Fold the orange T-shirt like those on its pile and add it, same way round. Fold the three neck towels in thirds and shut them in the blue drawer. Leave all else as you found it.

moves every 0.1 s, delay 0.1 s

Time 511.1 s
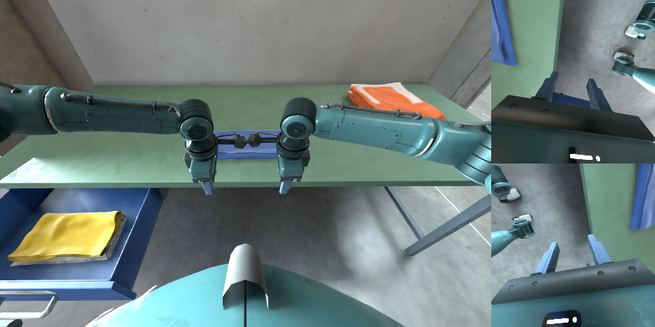C544 R525603335500599512502488599055e595547302 L477603337500599512498512401055e408530306 E500545

B500496500
hold
hold
hold
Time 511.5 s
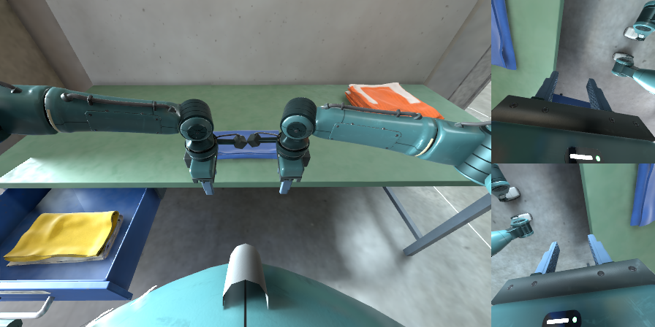C544 R525603335501599512502488599055e595547302 L477603336500599512498512401055e407530306 E500545

R500501505 L500501505
R500502511 L500501511
R499503517 L499502517
R498503522 L499503522
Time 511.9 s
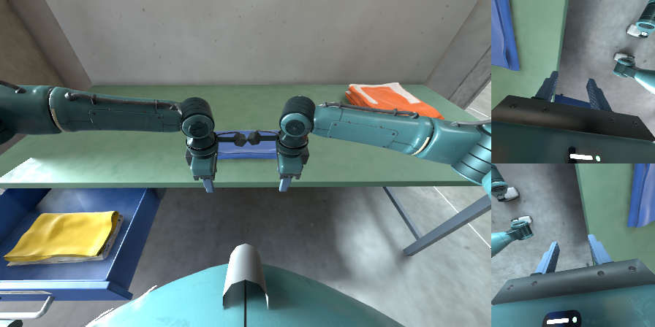C544 R525604339501599512502488599055e593548303 L476604341500599512498512401055e409531307 E500545

R498504528 L499504528
R499505532 L499505532
R499505535500499500500 L499505535
R498505535 L499505535
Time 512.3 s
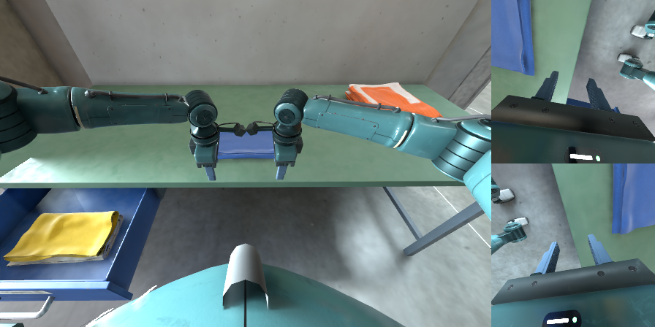C544 R524606353501599511502489599055e587549306 L476606354500599511498511401055e414534309 E500545

R498505535 L499505535501499500500e517505506
R499505534 L498505534e520503507
R499504531 L498503532e519506506
R499504527 L499503527e519507506
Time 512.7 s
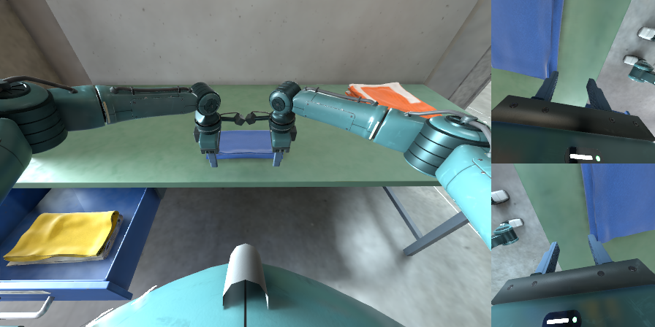C544 R523608368501599511501489599055e577549309 L476607369500599512499512401055e422537312 E500545

R498504523501499501500 L499503522
R499503518 L500502519
R499502513501500500500 L500502514
R499501510 L499502509
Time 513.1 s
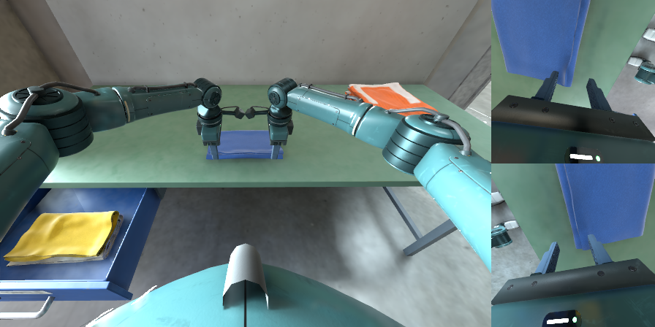C544 R523610376500599512501488599055e570550311 L476609377500599512499512401055e429540313 E500545

L499501505
hold
hold
hold
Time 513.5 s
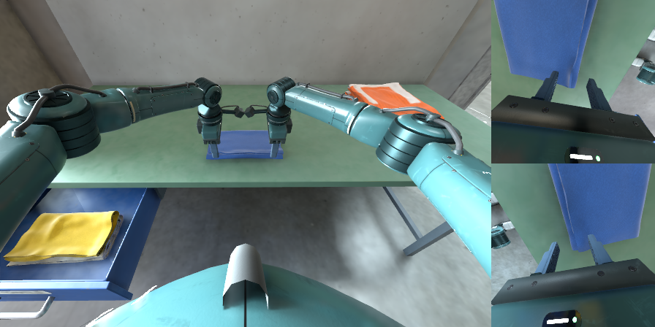C544 R523610377500599512501488599055e569550311 L476609379500599512499512401055e430540314 E500545

R500503501 L500503500
R501507501 L500507501
R501512501 L501512501
R500514502 L501514501
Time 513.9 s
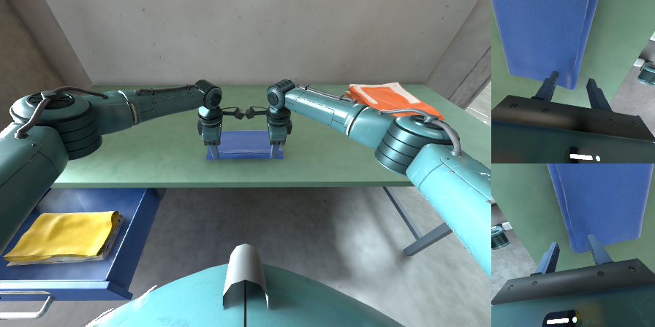C544 R523613378500599512501488599055e568551311 L476612379500599512499512401055e431542314 E500545

R500513502 L501513500
R501512501 L501511500
R500509500 L501509500
R500506501 L500506501
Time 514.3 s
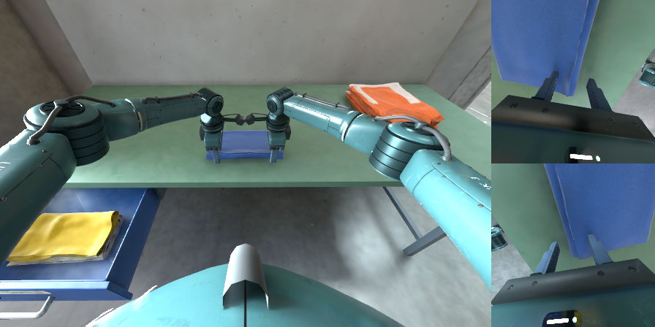C544 R523618378500599512501488599055e567554311 L476617379500599512499512401055e432545314 E500545

hold
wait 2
R500501500 L500501500
R500502500 L500502500
R500503500 L500503500
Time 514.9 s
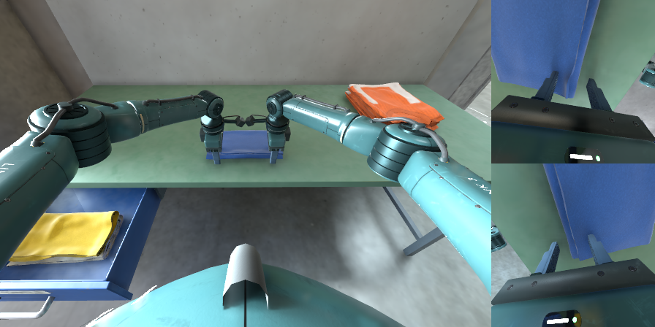C544 R523618379500599512501488599055e566554311 L476618379500599512499512401055e432545314 E500545

R500503500 L500503500
R500502500500500500492 L500503500500500500493
hold
L500502500
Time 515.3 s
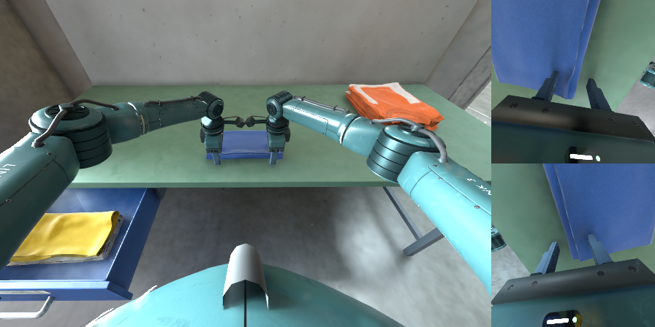C544 R523619379500599513501487599055e566554311 L476618379500599513499513401050e432546314 E500545

R500502500499500500500
R500502500499500500493 L500503500499500501492
hold
L500503499499500500500
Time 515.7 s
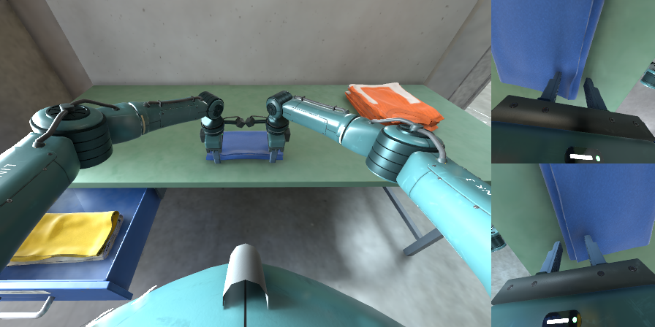C544 R523619379500599512501488599041e566554311 L476618380500599513499513401040e433546314 E500545

R500503500
R500503500500500500492 L500503499499500500493
hold
R501503499 L500503499499500500497
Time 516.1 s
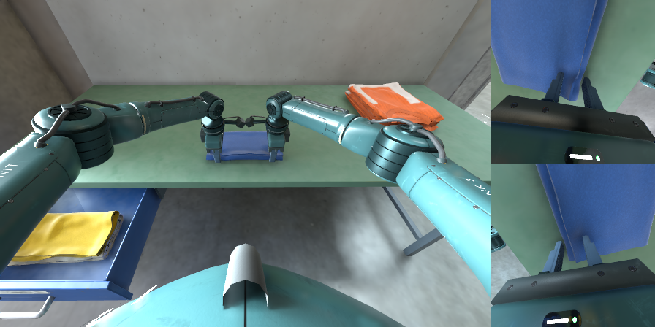C544 R523619379500599513501487599033e566554311 L476618380500599513499513401033e433546314 E500545

hold
R501503499499500500490 L500504499499500500493
R501504499499500500490
hold
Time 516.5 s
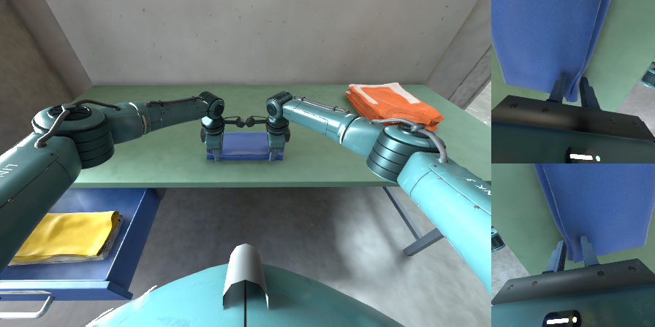C544 R523619379500599513501487599024e566554311 L476618380500599513499513401025e433546314 E500545

hold
R500504499499500499493 L500504499499500500491
hold
L499504498
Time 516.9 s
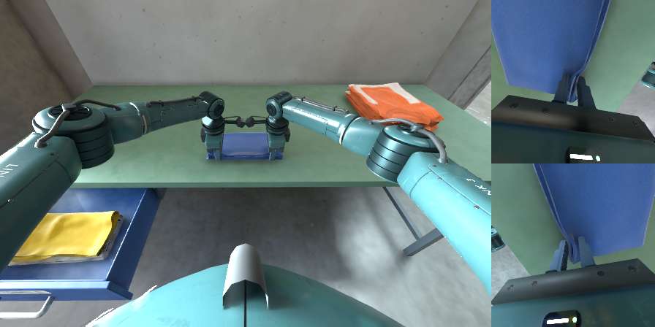C544 R523619379500599513500487599018e566554311 L477618380500599513499513401017e433546314 E500545

R501504499
R501503499498500500491 L499504499499500500492
R501504499498500500491 L499504499499500500492
R500504500499500500495 L499505499499500500495
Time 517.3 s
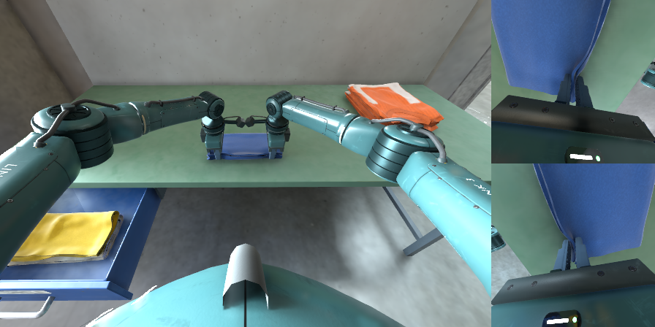C544 R523619379500599513500487599011e566554311 L476618380500599513499513401010e433546314 E500545

R501504500499500500495 L499505499499500500495
R501505499
L499504499
R501504499
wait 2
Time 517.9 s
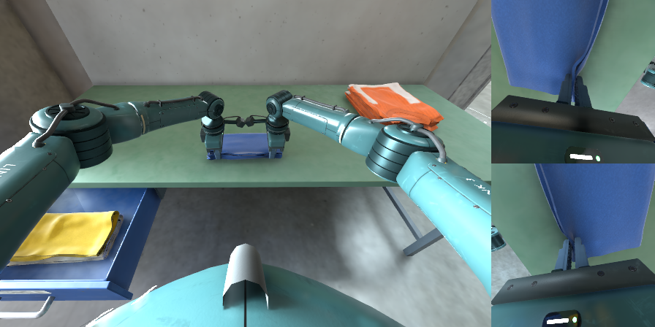C544 R523618379500599513500487599008e566554311 L477618380500599513499513401008e433546314 E500545

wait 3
R501501501500501500500 L499501501
R501498502 L499498502
R501494504500500500500 L499494503500499500500
R501489505501500500500 L499489505501499500500
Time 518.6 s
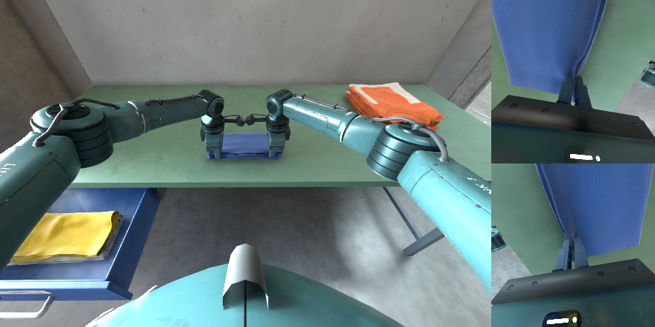C544 R523617379500599513501487599007e566554311 L476617380500599513499513401007e433546314 E500545

R501483506 L499483506
R501478505502500499500 L500479505502500501500
R499474503503500499500 L499476503
R500472502 L499472502502500500500
